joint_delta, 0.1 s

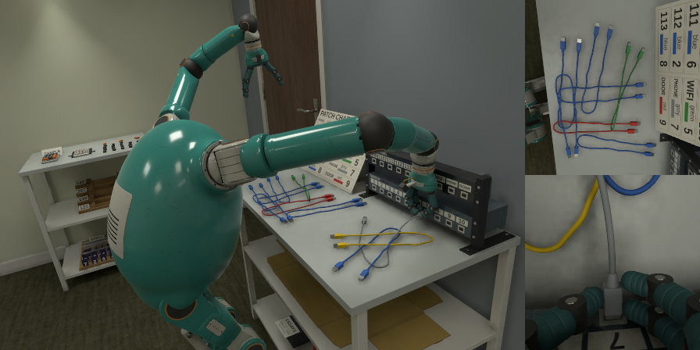R joints 110 77 -107 76 113 -60 -65, 592 -403 856, 13 8 -99, 16 98 10, 12, tips 0 -15 145, 12 15 147, -12 15 146. L joints 146 71 -80 91 -64 111 40, 457 206 1235, 17 5 -98, 95 -27 15, 126, tips 0 75 145, 12 -74 147, -12 -74 147. Torso joints 423. Base. Camera -340 -1006 1413, 49 80 -35, 82 -56 -11

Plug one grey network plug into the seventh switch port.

R501503500505498500503498t500501500i500500500m500499500
